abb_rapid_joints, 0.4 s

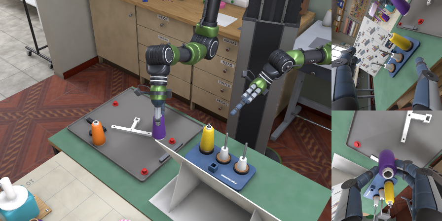R joints 14 7 108 19 -81 152, 543 -302 990, -2 -1 -100, -96 -29 3, 31, tips 0 -24 144, 12 25 146, -12 24 146. L joints -47 -30 125 3 -56 37, 376 -33 998, 87 -41 -28, -42 -30 -86, 126, tips 0 75 145, 12 -74 147, -12 -74 147. Torso joints 732. Base. Camera 1405 45 1787, -73 -27 -63, -35 94 0
T_ROB_R: MoveAbsJ [13.8,7.1,107.8,18.5,-80.8,151.7], vmax, fine, tool0;
T_ROB_R: g_MoveTo 31.5;
T_ROB_R: Set_thumb [0.0,-24.2,143.9];
T_ROB_R: Set_index [11.5,24.5,146.0];
T_ROB_R: Set_middle [-11.5,24.2,146.0];
T_ROB_L: MoveAbsJ [-47.5,-29.5,124.8,3.3,-55.5,36.9], vmax, fine, tool0;
T_ROB_L: g_MoveTo 126.1;
T_ROB_L: Set_thumb [0.0,75.2,145.4];
T_ROB_L: Set_index [11.5,-74.0,146.5];
T_ROB_L: Set_middle [-11.5,-74.0,146.6];
Set_torso [731.7];
Set_base [0.0,0.0,0.0];

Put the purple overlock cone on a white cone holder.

T_ROB_R: MoveAbsJ [1.5,9.2,115.6,25.0,-94.0,145.7], vmax, fine, tool0;
T_ROB_R: g_MoveTo 16.6;
T_ROB_R: Set_thumb [0.0,-5.7,137.2];
T_ROB_R: Set_index [11.5,7.8,141.0];
T_ROB_R: Set_middle [-11.5,8.4,141.1];
T_ROB_L: Set_index [11.5,-74.1,146.5];
T_ROB_L: Set_middle [-11.5,-74.1,146.5];
